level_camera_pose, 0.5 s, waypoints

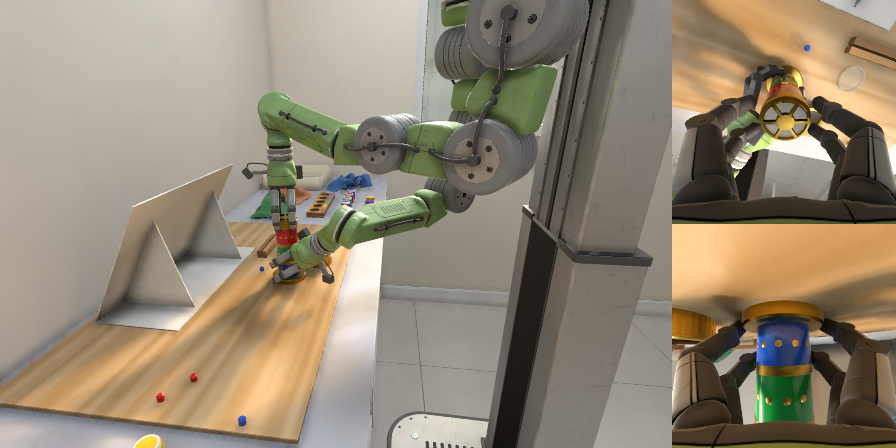R -136 424 846, -62 61 50, -63 0 -78, 79, tips 18 -48 147, 18 47 146, -18 25 145, -18 -26 145. L -130 294 841, 0 100 0, -10 0 99, 60, tips 18 38 146, 18 -38 146, -18 -37 146, -18 38 146. Base. Camera 1260, -1 34 94, 100 2 0
R466606462438561550437500422079t500500500i500500500m500500500r500500500 L467573460500600500490500599060t500500500i500500500m500500500r500500500 B500500500

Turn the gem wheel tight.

R466606462439561550437500422082t500495500i500502500m500521501r500481501 L467574460500600501407500537059t500499500r500499500
